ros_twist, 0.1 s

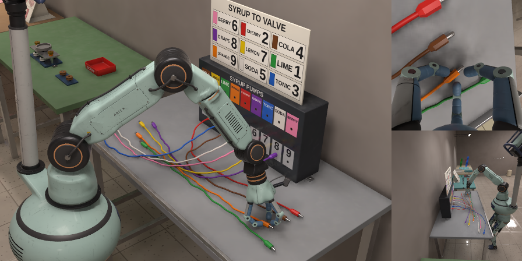R 436 -378 16, 6 -34 -94, -81 -57 16, 30, tips 0 -23 133, 20 11 133, -19 11 133. Base. Camera -477 -1204 1101, 52 68 -52, 79 -61 0

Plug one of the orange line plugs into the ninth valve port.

twist: {linear: {x: 0.000, y: -0.002, z: 0.091}, angular: {x: -0.13, y: -0.02, z: 0.01}}
gripper: {position: 0.030}
thumb: {thumb_x: 0.000, thumb_y: 0.000, thumb_z: 0.000}
index: {index_x: 0.000, index_y: 0.000, index_z: 0.000}
middle: {middle_x: 0.000, middle_y: 0.000, middle_z: 0.000}
cmd_vel: {linear: {x: 0.000, y: 0.000}, angular: {z: 0.00}}
